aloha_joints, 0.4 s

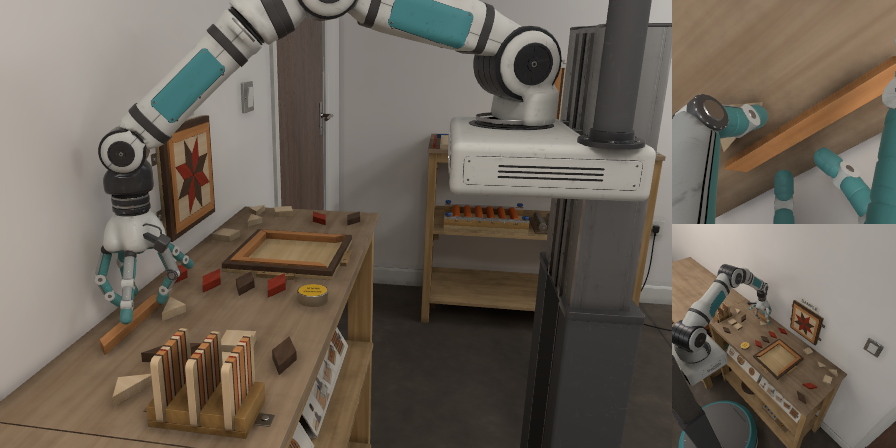R joints -21 64 69 0 47 21, 677 232 51, 0 -1 -100, 100 -1 0, 55, tips 0 -35 147, 113 -36 129, 21 29 147, -21 29 147, -113 -37 129. Torso joints 844. Base. Camera 185 1080 465, 17 -94 -30, -98 -18 0
[-0.360, 1.117, 1.201, -0.005, 0.826, 0.371, 0.35, 0.000, -0.035, 0.147, 0.113, -0.036, 0.129, 0.021, 0.029, 0.147, -0.021, 0.029, 0.147, -0.113, -0.037, 0.129, 0.844, 0.000, 0.000, 0.000]

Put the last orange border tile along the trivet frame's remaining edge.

[-0.380, 1.145, 1.154, -0.004, 0.838, 0.388, 0.35, 0.000, -0.035, 0.146, 0.113, -0.036, 0.130, 0.021, 0.029, 0.147, -0.021, 0.029, 0.147, -0.113, -0.036, 0.129, 0.844, 0.000, 0.000, 0.000]
